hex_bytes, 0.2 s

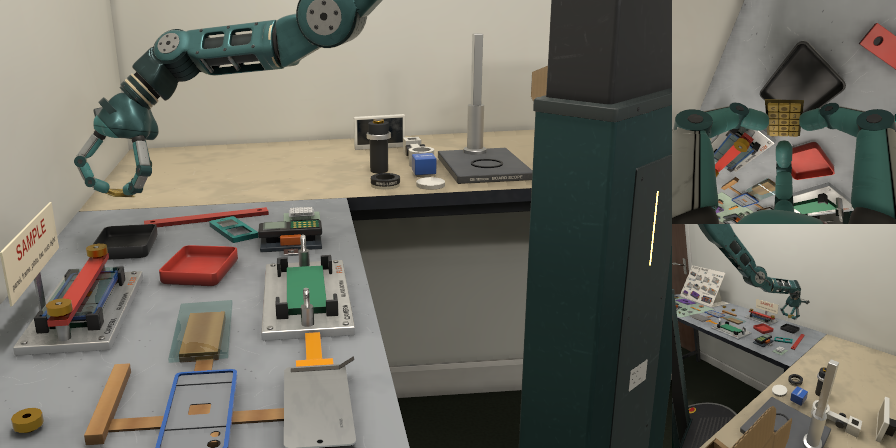R -359 345 1179, -15 97 -20, 96 20 21, 34, tips 0 -26 136, 23 13 136, -19 11 134. Base. Camera 441, -1 33 95, 100 4 0

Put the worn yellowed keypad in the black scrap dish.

8288338D5800800800DF7800800800800800800800800800800800800
